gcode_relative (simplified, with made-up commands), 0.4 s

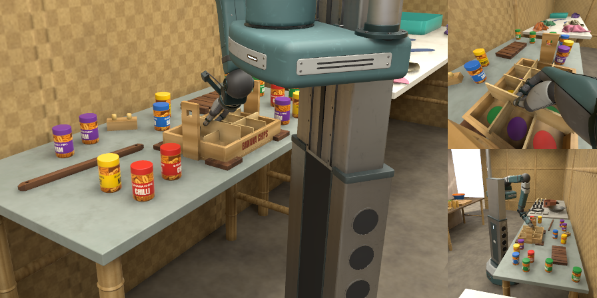R 89 -431 86, 51 -42 -75, -71 -70 -10, 0, tips 17 40 125, 21 53 123, 4 53 123. Base. Camera 475 952 572, -28 -89 -37, -95 30 -1

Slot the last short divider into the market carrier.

G91 G1 X0.5 Y0.2 Z-21.1 A-0.5 B0.0 C0.0 S0.0
